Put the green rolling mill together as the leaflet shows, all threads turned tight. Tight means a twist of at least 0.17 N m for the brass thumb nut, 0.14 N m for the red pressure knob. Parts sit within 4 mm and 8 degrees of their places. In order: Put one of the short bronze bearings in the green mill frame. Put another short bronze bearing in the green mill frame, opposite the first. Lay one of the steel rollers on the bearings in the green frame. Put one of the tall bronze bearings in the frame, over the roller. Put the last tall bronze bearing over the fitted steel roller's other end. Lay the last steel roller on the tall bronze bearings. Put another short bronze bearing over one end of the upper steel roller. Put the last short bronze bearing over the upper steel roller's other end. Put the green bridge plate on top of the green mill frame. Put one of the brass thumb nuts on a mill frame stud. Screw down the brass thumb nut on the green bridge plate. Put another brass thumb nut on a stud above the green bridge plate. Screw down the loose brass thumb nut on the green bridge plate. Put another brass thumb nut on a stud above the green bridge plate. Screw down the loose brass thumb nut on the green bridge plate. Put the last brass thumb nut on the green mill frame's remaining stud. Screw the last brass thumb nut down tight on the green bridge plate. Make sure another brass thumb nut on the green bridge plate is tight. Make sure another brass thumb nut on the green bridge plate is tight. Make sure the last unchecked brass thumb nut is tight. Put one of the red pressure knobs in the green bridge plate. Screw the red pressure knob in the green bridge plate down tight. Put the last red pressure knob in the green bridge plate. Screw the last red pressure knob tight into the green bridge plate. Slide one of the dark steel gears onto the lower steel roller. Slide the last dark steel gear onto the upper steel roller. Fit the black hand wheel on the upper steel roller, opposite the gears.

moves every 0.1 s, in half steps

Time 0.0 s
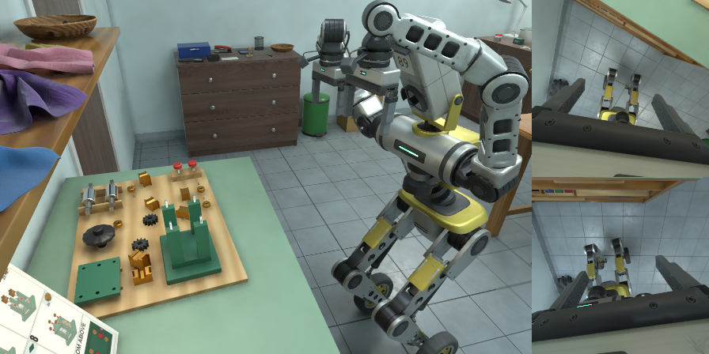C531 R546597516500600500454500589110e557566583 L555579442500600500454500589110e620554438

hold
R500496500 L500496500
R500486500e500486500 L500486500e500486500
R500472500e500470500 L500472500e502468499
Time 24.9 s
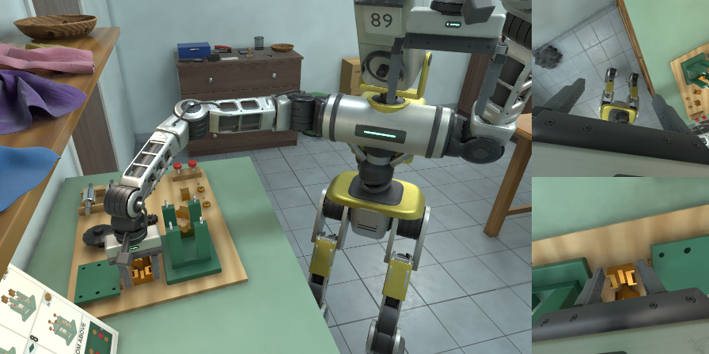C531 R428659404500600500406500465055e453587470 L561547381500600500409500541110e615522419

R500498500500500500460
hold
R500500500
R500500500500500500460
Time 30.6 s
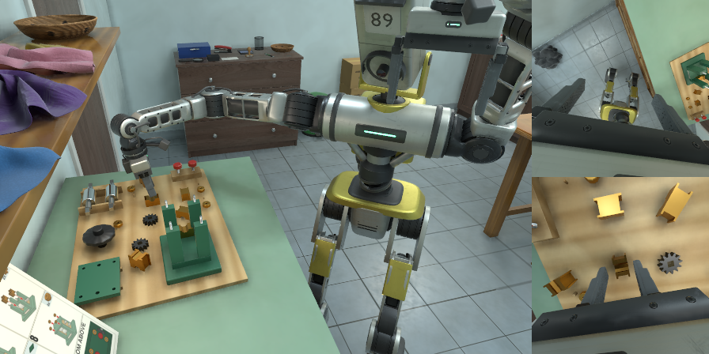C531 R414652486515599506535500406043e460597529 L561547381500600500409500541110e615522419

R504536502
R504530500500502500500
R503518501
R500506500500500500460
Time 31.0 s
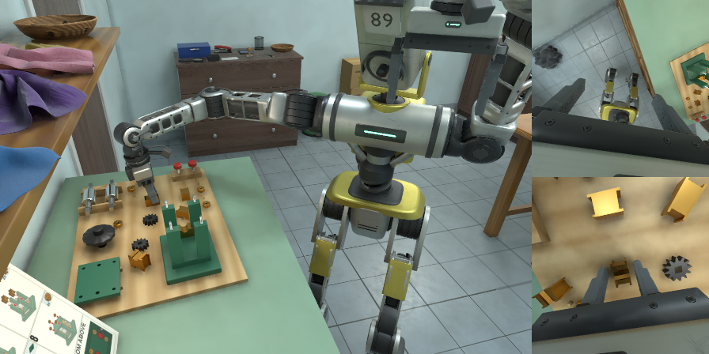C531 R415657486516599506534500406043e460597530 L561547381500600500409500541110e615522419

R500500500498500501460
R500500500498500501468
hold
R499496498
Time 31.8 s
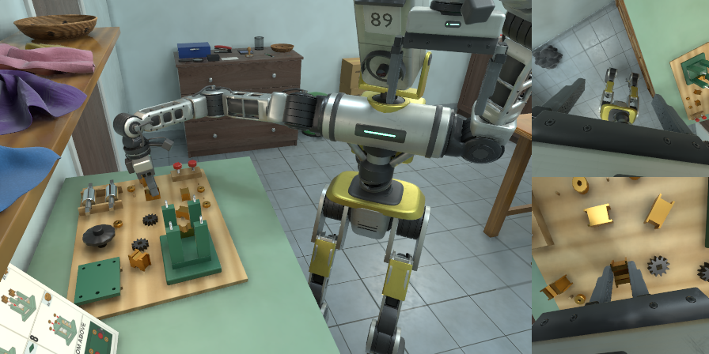C531 R419647480515599505533500406026e460597530 L561547381500600500409500541110e615522419

R544422426
R546422423
R550426420502502499500
R551430418
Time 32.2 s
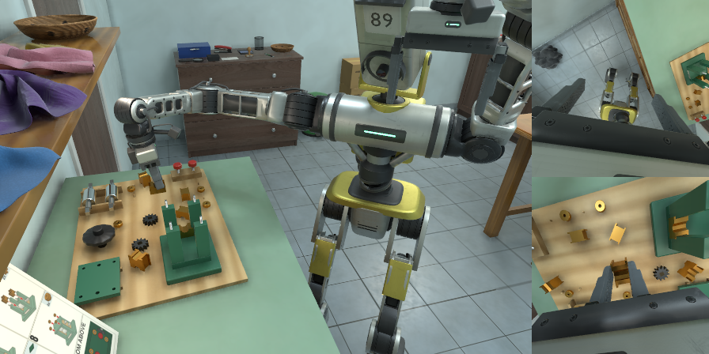C531 R429630462515599506533501405026e456592522 L561547381500600500409500541110e615522419

R552436412
R555442410
R556450407498502501500e486456434
R557458405e490450429
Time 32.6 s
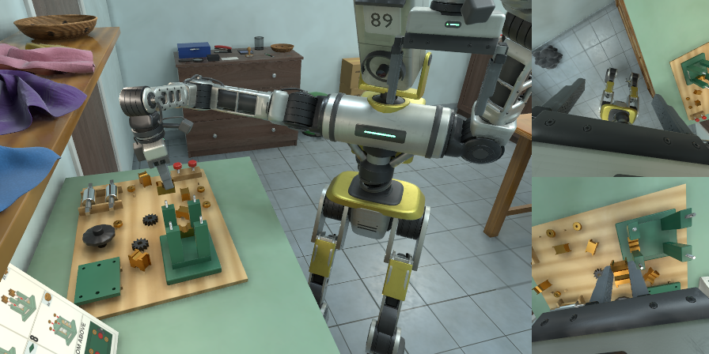C531 R441618442515599505532500405026e452583508 L561547381500600500409500541110e615522419

R558468404
R560482403
R556504407499502498500
R546526423
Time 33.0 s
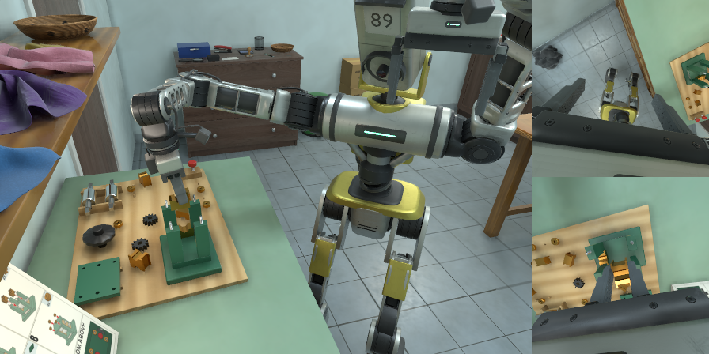C531 R454616421515599506531500405026e451575491 L561547381500600500409500541110e615522419

R527540453
R509542480
R501528497
hold
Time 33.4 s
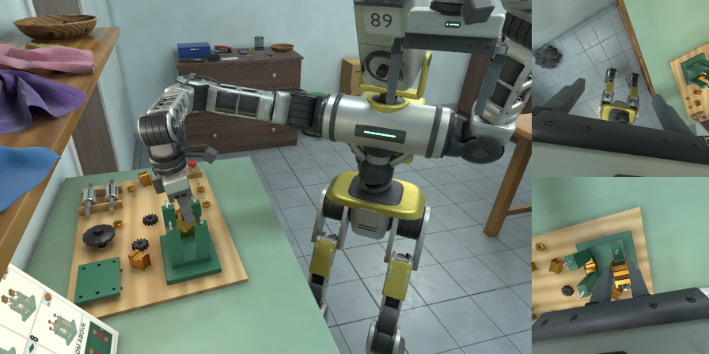C531 R457623417516599505531500405026e451576486 L561547381500600500409500541110e615522419

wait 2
R500500500
R497502499
R497504499
R500508500
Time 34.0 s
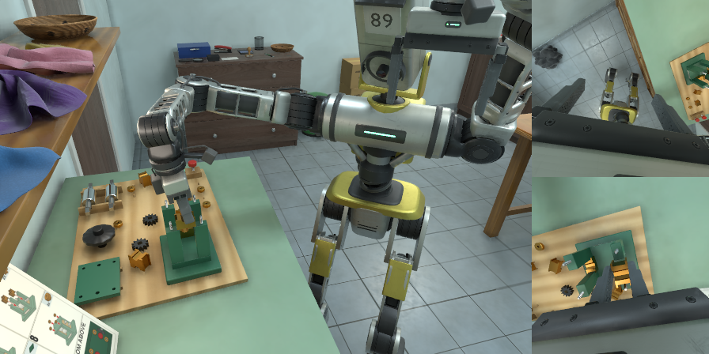C531 R456624417516599505531500405026e451576486 L561547381500600500409500541110e615522419

R500510500
R500508500
R500506500
hold
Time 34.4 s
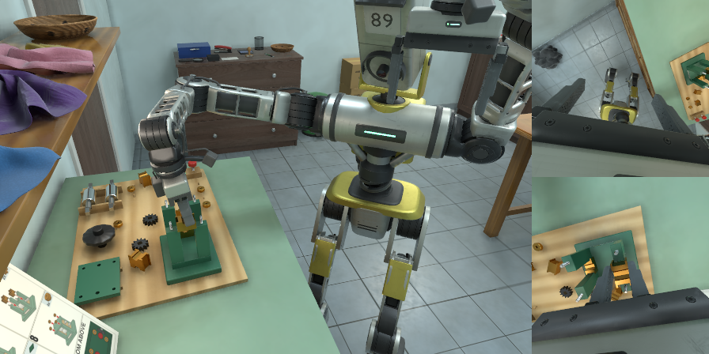C531 R457625417516599505531500405026e451576486 L561547381500600500409500541110e615522419

hold
hold
R498518501
R500540500
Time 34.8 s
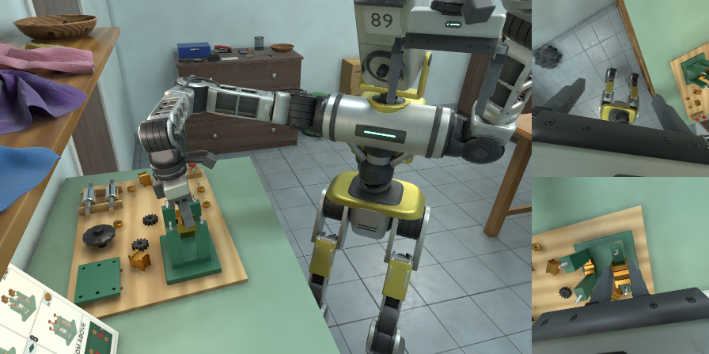C531 R457628417516599505531500405026e451577486 L561547381500600500409500541110e615522419

R499550498
R499552498
R500554500498500501500
R500554500e499508498
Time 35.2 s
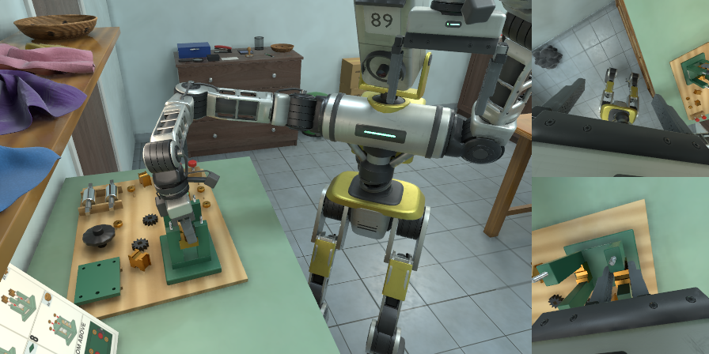C531 R457640417515599505531500405026e450581486 L561547381500600500409500541110e615522419

R499548498
R499538498
R498522501
hold
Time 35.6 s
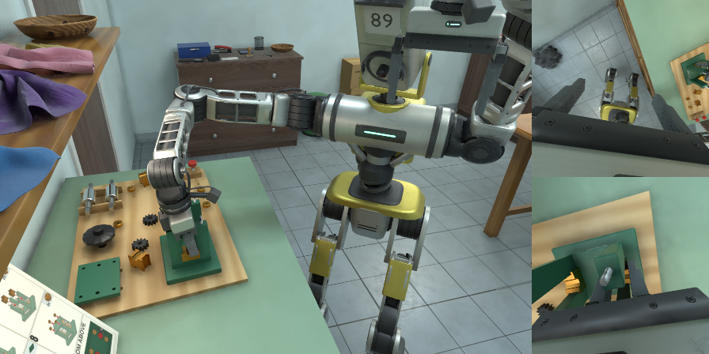C531 R457648417515599505531500405026e450582486 L561547381500600500409500541110e615522419

hold
R499502498500500500510
R499502498500500500507
hold
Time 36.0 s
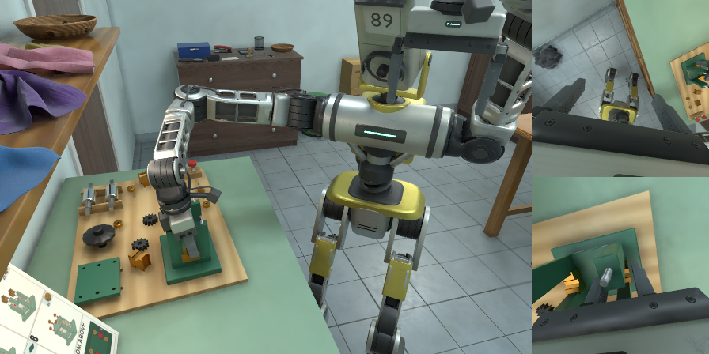C531 R457648417515599504531499405033e450582486 L561547381500600500409500541110e615522419

hold
R498498501
R498478501
R500456500
